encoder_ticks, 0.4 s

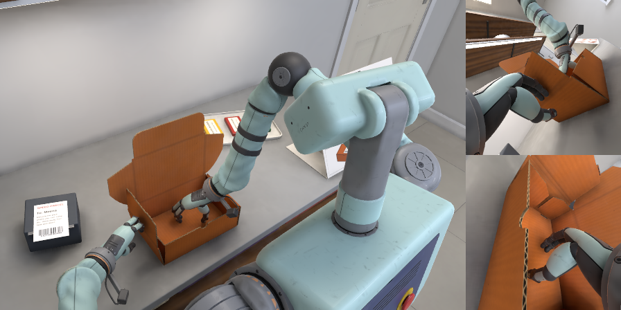R joints 122 19 -146 108 162 32 -41, 461 -27 815, 9 -7 -99, 63 78 0, 50, tips 12 8 104, 17 70 105, 3 70 105. L joints 11 42 -14 110 116 -44 -56, 453 147 877, 37 -59 -72, -30 66 -69, 28, tips 13 -19 104, 18 -59 104, 4 -60 105. Torso joints 229. Base. Camera -118 450 1669, 54 -56 -63, -66 -75 10
3441,2263,384,3282,3893,2408,1584,50,12,8,104,17,70,105,3,70,105,2178,2530,1884,3305,3373,1552,1410,28,13,-19,104,18,-59,104,4,-60,105,229,0,0,2048

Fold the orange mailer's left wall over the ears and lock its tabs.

3430,2256,381,3271,3892,2403,1582,48,13,10,104,18,70,105,3,70,105,2229,2516,1858,3310,3342,1508,1350,30,13,-19,104,18,-62,105,3,-60,106,229,0,0,2048
